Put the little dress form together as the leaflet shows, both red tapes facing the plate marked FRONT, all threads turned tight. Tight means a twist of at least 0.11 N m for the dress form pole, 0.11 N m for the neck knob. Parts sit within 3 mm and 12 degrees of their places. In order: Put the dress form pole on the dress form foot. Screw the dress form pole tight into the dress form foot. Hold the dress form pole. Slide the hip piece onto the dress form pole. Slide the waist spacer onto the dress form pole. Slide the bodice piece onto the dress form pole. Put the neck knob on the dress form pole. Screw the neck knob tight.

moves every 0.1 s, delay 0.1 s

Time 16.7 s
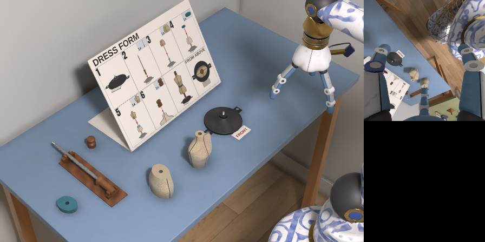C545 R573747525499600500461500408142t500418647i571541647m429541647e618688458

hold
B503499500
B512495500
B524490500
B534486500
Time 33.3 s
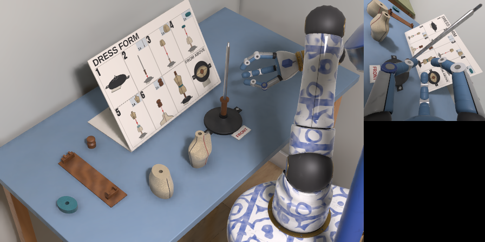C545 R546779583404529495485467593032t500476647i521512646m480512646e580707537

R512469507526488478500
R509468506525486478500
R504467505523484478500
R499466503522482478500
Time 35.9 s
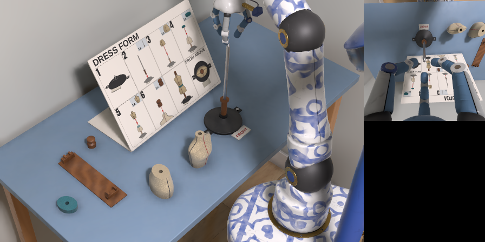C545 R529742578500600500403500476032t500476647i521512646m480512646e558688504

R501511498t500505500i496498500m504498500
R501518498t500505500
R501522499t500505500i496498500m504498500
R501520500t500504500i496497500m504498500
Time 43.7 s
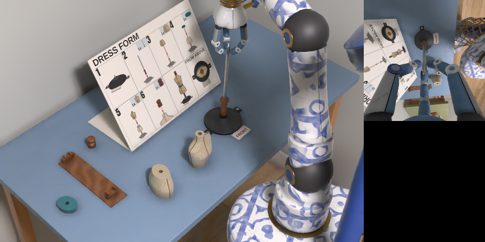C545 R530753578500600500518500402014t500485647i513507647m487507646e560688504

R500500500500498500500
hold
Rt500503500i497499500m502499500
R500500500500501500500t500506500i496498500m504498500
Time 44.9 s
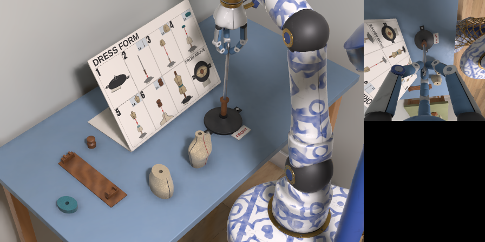C545 R530753578500600500505500400004t500490646i509505646m491506646e560688503

R500499499500550500500m512491492
R500499499500555499500i484493491
R500499500500556499500
R500499500500557500500
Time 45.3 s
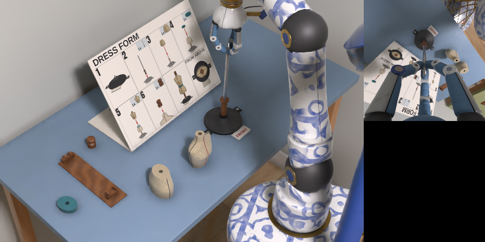C545 R530753578500600500431500428004t500490647i510504646m492506646e559688503

R500499499500557500500
R500499499500557500500
R500499499500557500500
R500499499500557500500
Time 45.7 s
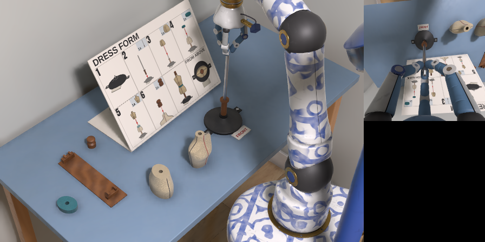C545 R530753578500600500400500503004t500490647i510504646m492506646e558687502

R500499500500556500500
R500499500500557500500
R499499499500557500500i484494491m511490492
R500499499500556500500
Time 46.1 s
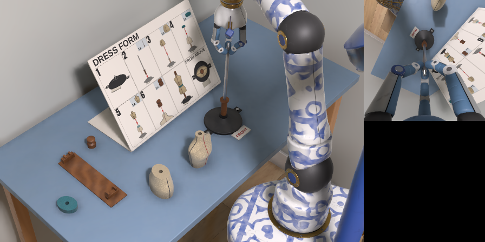C545 R530753578500600501434499575004t500490647i509504646m492506646e557687502

R500499500500556500500
R500499500500557500500
R499499500500557500500
R499499500500556500500
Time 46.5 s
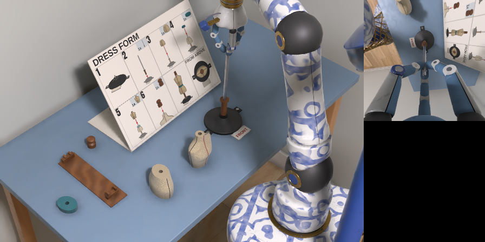C545 R530753578500600500500500600004t500490647i509505646m492506646e556688502

R500499500500557500500
R500499500500557500500
R500499500500557500500
R500499500500556499500
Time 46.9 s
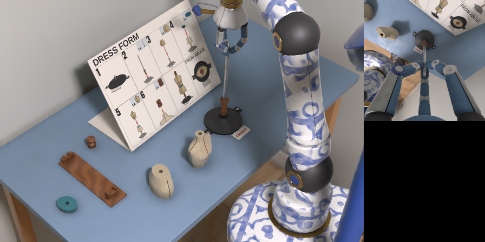C545 R530753578500600500574500568004t500490646i509505646m492506646e555688501

R500499500500557499500
R500499500501557500500
R500499500501557500500
R500499500500556500500i484494491m511489492e500499500
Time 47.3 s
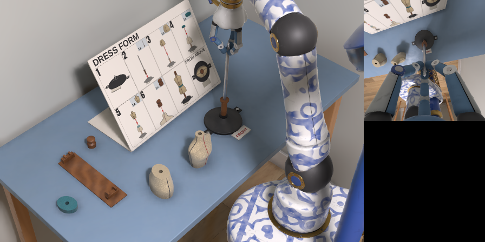C545 R530753578500600500598500482004t500490646i509505646m492506646e553688501

R500499500500557500500
R500499500500557500500
R500499499500553499500
R500499500500534499500
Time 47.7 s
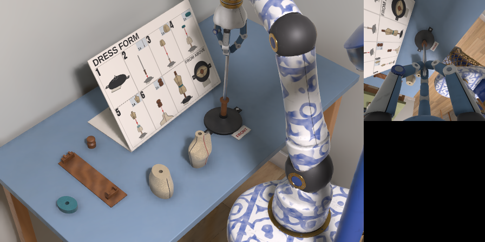C545 R530753578500600500555500416004t500490647i509505646m491505646e553688501

hold
hold
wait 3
R500498499
hold
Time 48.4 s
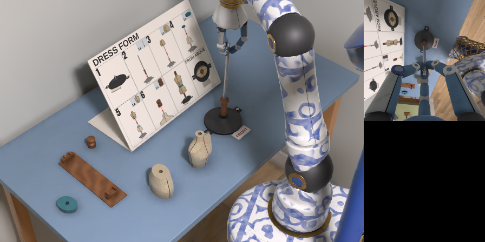C545 R530753578500600500545500411004t500490647i509505646m491505646e552688501

hold
R500498499500489500500t500509495i488496493m509492494
R500498499500475500500t500503498i496499498m503497498
R500498499500460500500t500499500i501500500m500501500
R500498499500449501500t500499500i501500500m499501500
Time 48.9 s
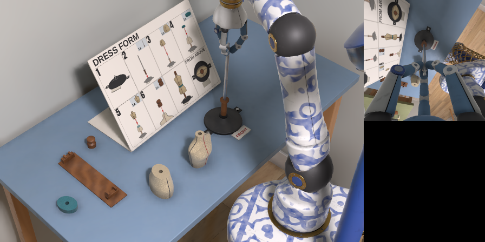C545 R530753578500600500565500424006t500489647i510506647m490505646e553688500

R501499500500445501500t500499500i501500500m499502500
R501500500500443500500t500498500i502500500m498502500
R500500500500443500500t500497499i502501499m497502499
R500500500499443500500m499501500
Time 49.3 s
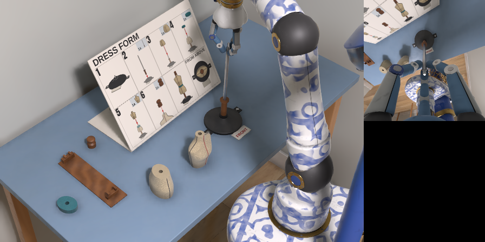C545 R530753578500600501600500504011t500486647i512507647m488507646e555687501

R500500500499443500500t500498500m499500501
R500500500500443500500
R500499500500443500500m499500500
R500499500500443500500
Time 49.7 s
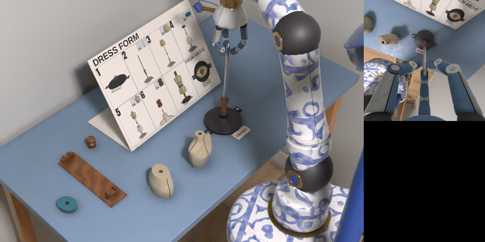C545 R530753578500600500564500577014t500484647i513508646m487507647e556687501

R500500500499443500500
R500500500499443501500
R500500500500443501500
R500500500500444500500
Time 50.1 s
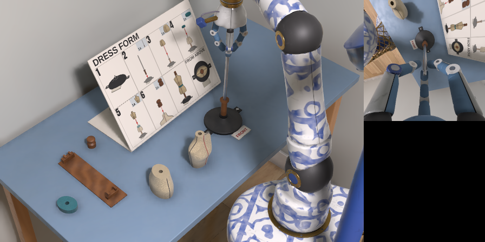C545 R530753578500600500496500600015t500484647i513508646m487508646e556687502

R500500500500443500500
R500500501500443500500
R500500500500443500500
R500500499500443500500
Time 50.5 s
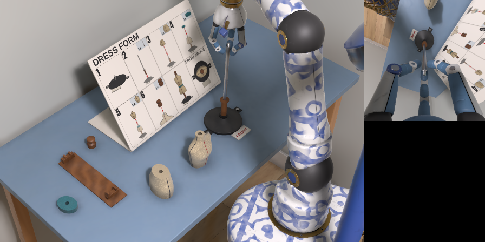C545 R530753578500600500424500565015t500484647i513508646m487508646e557687502

R500500500500443500500
R500500500500443500500
R500500500499443500500
R500500500500443500500
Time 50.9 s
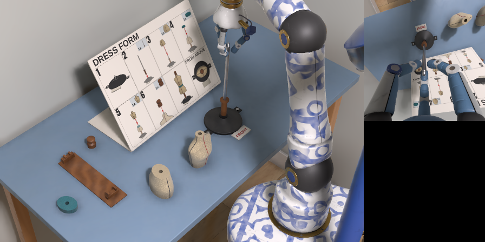C545 R530753578500600500402500478015t500484647i513508646m487508646e559687503

R500500500500443500500
R501499500500443500500
R500499500500443500500
R500500500500443501500
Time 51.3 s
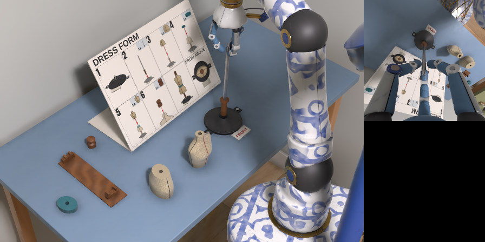C545 R530753578500600500442500419015t500484647i513508646m487508646e559687503

R500500500500443501500
R500500500500447500500
R500500500500466500500
R500500500500487500500
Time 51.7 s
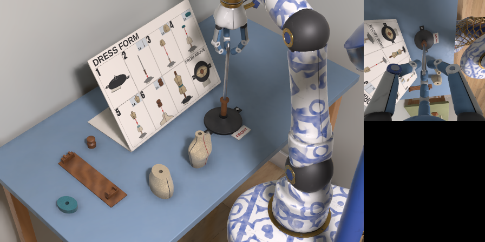C545 R530753578500600500515500401015t500484647i513508646m487508646e560687503

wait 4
R500500500
hold
hold
R500500500500501500500t500505500i497498501m504498501
R500500500500502500500
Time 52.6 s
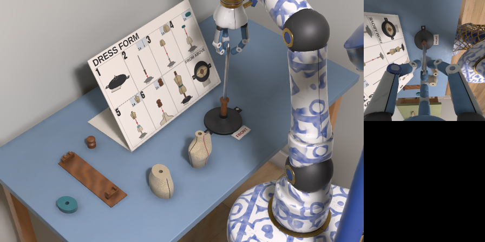C545 R530753578500600500520500402015t500484647i513508646m487508646e560687503

R500500500500502500500t500505500i496498500m504498500
R500500500500502500500t500500499i495497500m506497500
R500500500500503500500t500502499i499499499m502499499
R500500500500504500500t500506497i494496496m507496496
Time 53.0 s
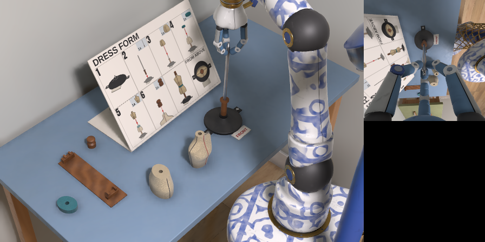C545 R530753578500600500517500401007t500488647i510506647m490506648e560687503

R500500500500512500500t500511495i488493492m512493492
R500500500500523500500t500513493i484491490m515491489
R500499500500538500500
R500499500500549500500t500512494m514490491
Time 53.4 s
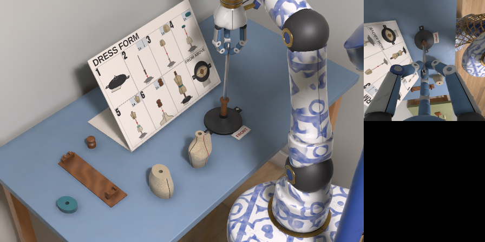C545 R530753578500600500499500400004t500489646i509505646m492505646e560687503

R501499500500555500500m513490491
R501499499500556499500i484494490
R500499499500557499500
R500499499500557500500
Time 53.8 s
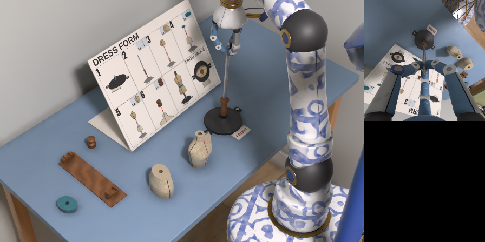C545 R530753578500600500430500428004t500489646i510504646m493506646e559687503

R501499499500557500500i484494491m512489491
R500499499500556500500
R500499499500557500500
R500499499500557500500
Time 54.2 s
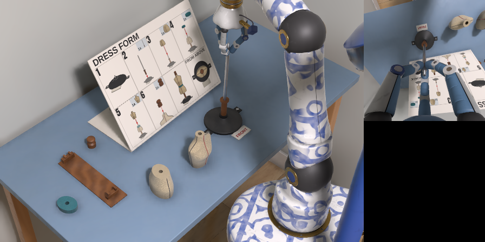C545 R530753578500600501400500503004t500490646i509505646m492506646e558687502

R500499499500556500500
R500499499500557500500
R500499499500557500500
R500499499500557500500
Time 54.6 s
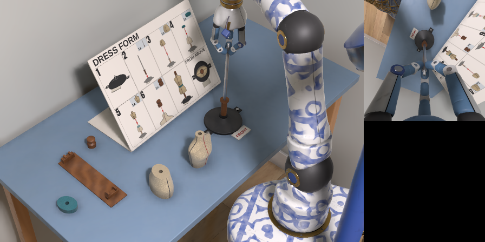C545 R530753578500600501434500575004t500490646i509505646m492506646e557687502

R500499499500556500500m513488490
R500499499500556500500
R500499499500557500500
R500499499500557500500
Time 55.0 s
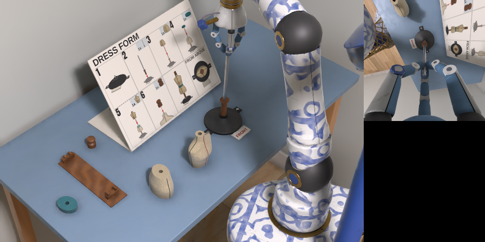C545 R530753578500600500521500598004t500490646i509505646m492506646e556687501

R500499500500557500500
R499499500500557500500
R500499499501557500500
R500499499501557500500m512487490
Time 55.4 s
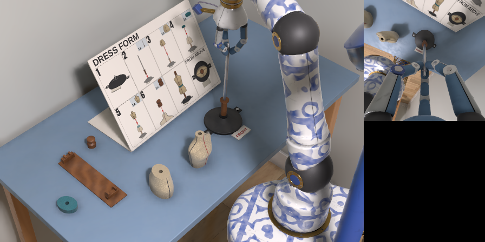C545 R530753578500600500580500560004t500490646i509505646m492506646e554688501

R500499500500556500500
R500499500500556500500e500501501
R500499500500557499500
R500499500500557500500
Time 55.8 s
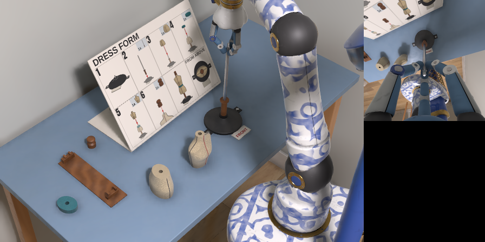C545 R530754578500600500598500482004t500490646i509505646m492505646e554688501

R500499500500557500500
R500499500500553500500
R500499500500534499500
hold
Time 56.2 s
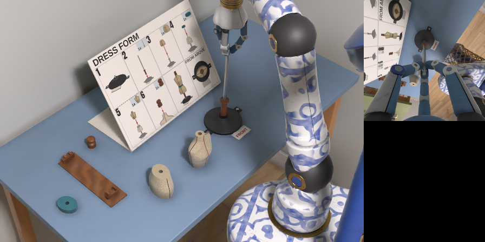C545 R530754578500600500555500417004t500490646i509505646m492505646e553688500

R500499500500502500500
hold
R500499500500498500500t500509495i487496493m509491493
R500499500500488500500t500503499i496499498m503497498
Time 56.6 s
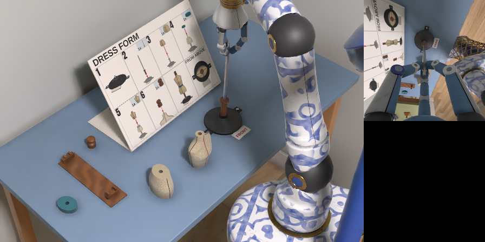C545 R530754578500600500545500411004t500490646i509505646m492505646e552688500

R500499499500476500500t500499500i501500500m499500500
R500499499500461500500t500499500i501500500m499500500
R500499500500450500500t500498500i502500500m499501500
R500500500500444500500t500498499i502500499m498501499
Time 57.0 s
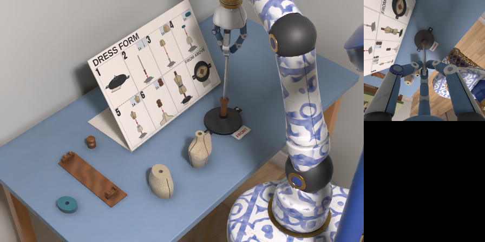C545 R530753578500600500578500438008t500487647i511506647m490506647e553688500

R500500500500443500500t500498499i502501499m498502499
R500500500500443500500m498501500
R500500500499443501500t500499500i501501500m498501500
R500500500499443500500
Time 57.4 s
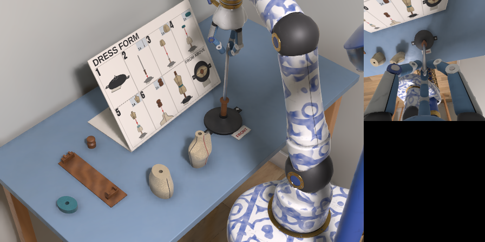C545 R530753578500600500597500525013t500485646i513507646m488507646e555688501

R501500500500443500500
R500499500500443500500m499500501
R500499500499443500500
R500500500499443500500
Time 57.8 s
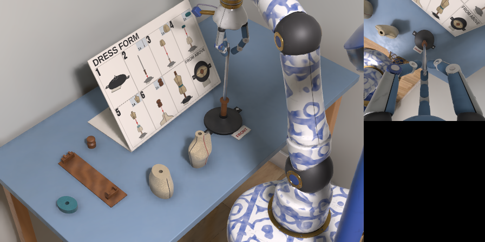C545 R530753578500600500556499583014t500485646i513507646m487507647e556688501

R500500500500443501500
R500500500500444501500
R500500500500443500500
R500500500500443500500
